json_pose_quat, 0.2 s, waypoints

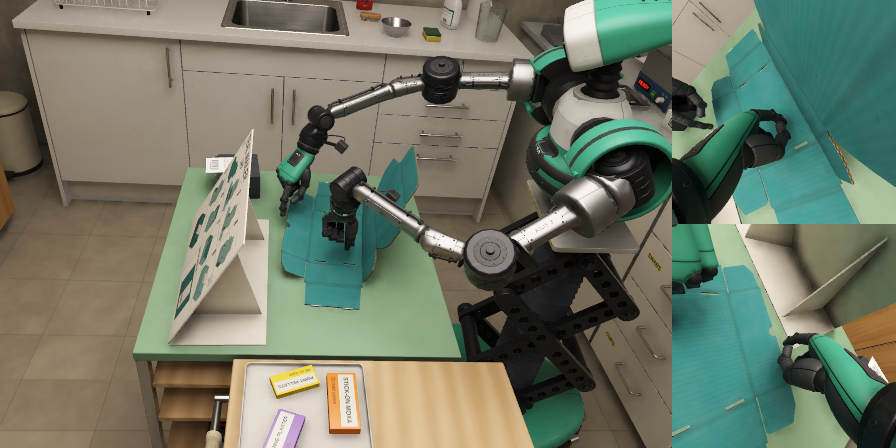R 660 -68 850, -14 -11 -98, 72 67 -18, 0, tips 33 78 95, 29 110 121, 5 40 64, -9 37 59, -22 37 55. L 533 116 834, -2 34 -94, -9 94 34, 0, tips 33 -78 95, 29 -103 123, 5 -40 64, -10 -38 58, -22 -38 55. Base. Camera 572 1133 1683, -1 -80 -60, -99 -5 9
{"right": {"position": [0.660, -0.068, 0.850], "rotation": [0.044, -0.397, -0.913, 0.080], "gripper": 0.000, "thumb": [0.033, 0.078, 0.095], "index": [0.029, 0.110, 0.121], "middle": [0.005, 0.040, 0.064], "ring": [-0.009, 0.037, 0.059], "little": [-0.022, 0.037, 0.055]}, "left": {"position": [0.533, 0.116, 0.834], "rotation": [0.003, 0.046, -0.984, -0.172], "gripper": 0.000, "thumb": [0.033, -0.078, 0.095], "index": [0.029, -0.103, 0.123], "middle": [0.005, -0.040, 0.064], "ring": [-0.010, -0.038, 0.058], "little": [-0.022, -0.038, 0.055]}, "base": [0.000, 0.000, 0.000]}

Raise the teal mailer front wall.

{"right": {"position": [0.650, -0.068, 0.825], "rotation": [0.040, -0.398, -0.913, 0.077], "little": [-0.022, 0.037, 0.054]}, "left": {"position": [0.533, 0.122, 0.815], "rotation": [0.007, 0.047, -0.977, -0.208], "thumb": [0.033, -0.079, 0.094], "index": [0.028, -0.113, 0.120]}, "base": [0.000, 0.001, -0.001]}
